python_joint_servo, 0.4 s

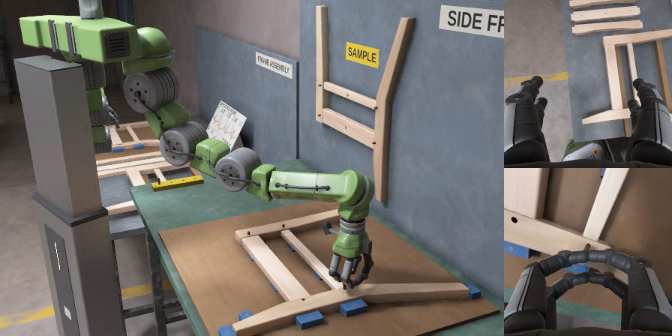R joints 70 33 28 35 140 118 68, 277 -724 888, 1 0 -100, 100 3 1, 0, tips 18 -5 128, 18 6 129, -18 6 130, -18 -5 130. L joints 63 27 -1 107 133 131 -138, 328 691 1002, 22 43 -88, 89 -46 0, 126, tips 18 74 147, 18 -74 147, -18 -74 147, -18 74 147. Torso joints 745. Base. Camera -664 -1456 1646, 61 71 -36, 75 -66 -3
right.servo_j([1.217, 0.575, 0.493, 0.611, 2.449, 2.064, 1.194])
right.gripper.move(0.000)
right.move_thumb(0.018, -0.005, 0.128)
right.move_index(0.018, 0.006, 0.129)
right.move_middle(-0.018, 0.006, 0.130)
right.move_ring(-0.018, -0.005, 0.130)
left.servo_j([1.104, 0.466, -0.026, 1.873, 2.317, 2.279, -2.407])
left.gripper.move(0.126)
left.move_thumb(0.018, 0.074, 0.147)
left.move_index(0.018, -0.074, 0.147)
left.move_middle(-0.018, -0.074, 0.147)
left.move_ring(-0.018, 0.074, 0.147)
torso.move(0.745)
base.move(0.000, 0.000, 0.000)

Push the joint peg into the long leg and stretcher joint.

right.servo_j([1.216, 0.596, 0.412, 0.601, 2.499, 1.969, 1.246])
right.move_thumb(0.018, -0.003, 0.129)
right.move_index(0.018, 0.000, 0.127)
right.move_middle(-0.018, 0.002, 0.128)
right.move_ring(-0.018, 0.000, 0.127)
left.servo_j([1.100, 0.463, -0.021, 1.880, 2.306, 2.291, -2.413])
torso.move(0.744)
